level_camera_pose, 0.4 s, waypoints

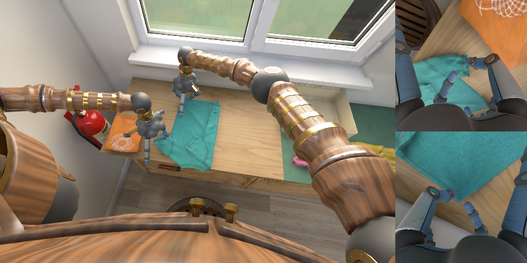R -69 815 662, -8 100 1, -99 -8 15, 30, tips 0 -25 179, 146 0 157, 0 25 179, -145 0 158. L -212 815 401, 0 100 0, -99 0 16, 35, tips 0 28 179, 146 0 157, 0 -27 179, -146 0 157. Base. Camera 1710, 0 88 47, 100 0 0
R483704415492600501401492515030t500500500i500500500m500500500r500500500 L447704350500600500401500516035t500500500i500500500m500500500r500500500 B500500500

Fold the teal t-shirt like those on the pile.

R480711417495600501401495515030m500501500 L445713350500600500401500516035r500500501
